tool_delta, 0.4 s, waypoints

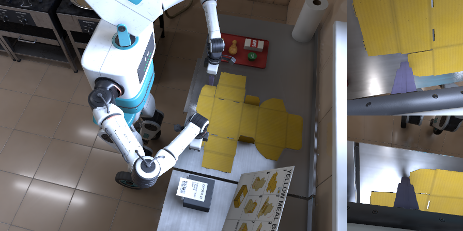R 75 1323 585, 1 100 6, 24 -6 97, 0. L 161 1323 940, -2 100 -7, -23 -7 -97, 0. Base. Camera 2185, -2 87 49, 100 2 0

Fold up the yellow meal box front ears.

R500508487502500500501 L501506486503500500500 B500500500
